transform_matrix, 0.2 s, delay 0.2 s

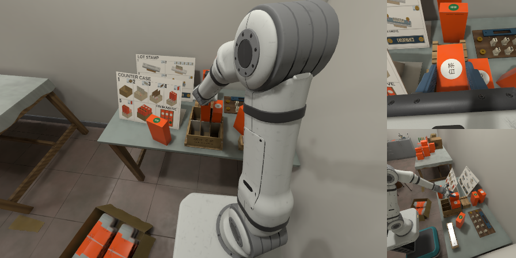R 624 141 246, 76 -7 -65, -4 -100 5, 50. Base. Camera -1 156 750, 62 5 -78, 8 -100 0
matrix: 0.654 -0.042 0.756 0.624 0.011 -0.998 -0.066 0.141 0.757 0.052 -0.652 0.246; gripper: 0.050
base: 0.000 0.000 0.000

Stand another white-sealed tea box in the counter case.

matrix: 0.647 -0.043 0.761 0.621 0.011 -0.998 -0.065 0.140 0.762 0.051 -0.645 0.205; gripper: 0.041
